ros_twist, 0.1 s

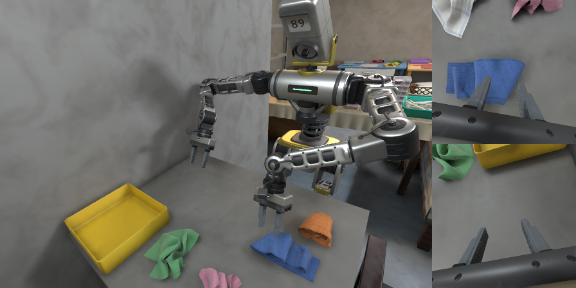R 436 -312 135, 50 4 -86, 7 -100 0, 60. L 511 97 84, 35 11 -93, -8 -99 -15, 45. Base. Camera 943 330 637, -63 -63 -45, -68 73 -8

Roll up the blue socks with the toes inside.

right_twist: {linear: {x: 0.000, y: 0.000, z: 0.000}, angular: {x: 0.00, y: 0.00, z: 0.00}}
right_gripper: {position: 0.060}
left_twist: {linear: {x: -0.013, y: 0.091, z: -0.006}, angular: {x: -0.44, y: -0.03, z: 0.14}}
left_gripper: {position: 0.045}
cmd_vel: {linear: {x: 0.000, y: 0.000}, angular: {z: 0.00}}
